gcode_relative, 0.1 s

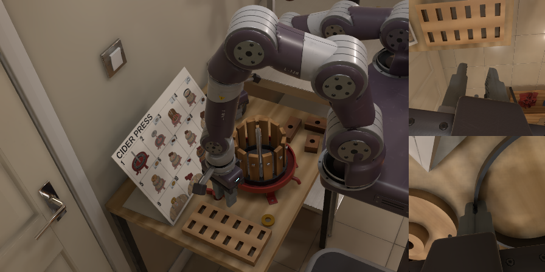R 570 -198 23, 0 0 -100, 91 -42 0, 4. L 330 279 253, 0 0 -100, -97 26 0, 28. Base. Camera -87 859 1219, 43 -55 -72, -85 -51 -12

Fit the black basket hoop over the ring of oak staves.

T1 G91 G1 X-0.9 Y-0.1 Z16.1 A0.0 B0.0 C0.0 S0.0
